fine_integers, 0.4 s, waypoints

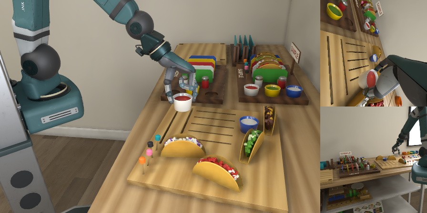R 363 -331 150, -18 -29 -94, 93 -35 -8, 33, tips 15 14 124, 15 80 126, 7 44 63. Base. Camera -62 -893 495, 47 75 -46, 83 -55 -6
36348,-33108,14971,24332,17066,-4828,3318,1489,1381,12440,1546,7953,12567,659,4444,6309,0,0,0

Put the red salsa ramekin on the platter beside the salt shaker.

41885,-24539,14873,22117,19473,-4483,1816,1600,2491,12336,1620,6859,12467,661,4451,6306,0,0,-3
